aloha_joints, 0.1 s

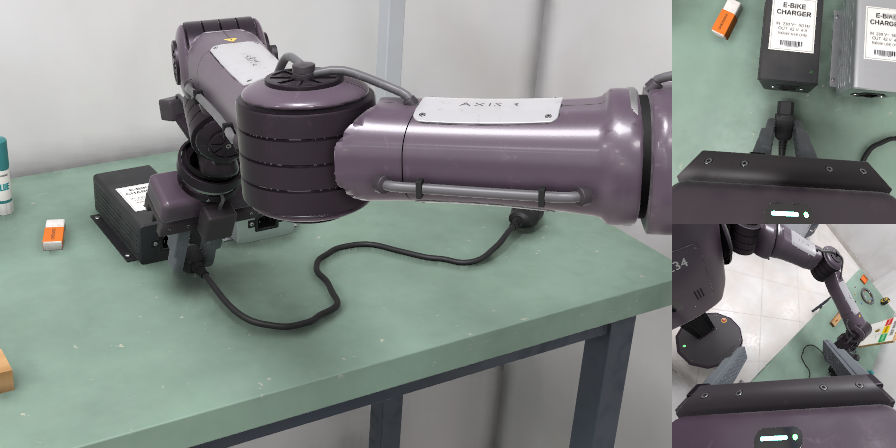R joints 168 21 -146 103 38 62 -80, 366 46 433, -20 63 -75, 60 68 42, 110. L joints 82 52 -87 67 -61 -9 -77, 667 380 32, 41 0 -91, 0 -100 0, 25. Torso joints 684. Camera -353 787 600, 78 -45 -43, -49 -87 3
[1.438, 0.899, -1.523, 1.175, -1.073, -0.165, -1.343, 0.23, 2.932, 0.361, -2.554, 1.802, 0.671, 1.091, -1.402, 1.00, 0.684]

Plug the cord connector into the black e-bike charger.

[1.442, 0.884, -1.524, 1.148, -1.073, -0.159, -1.353, 0.00, 2.932, 0.361, -2.555, 1.801, 0.672, 1.091, -1.402, 1.00, 0.684]
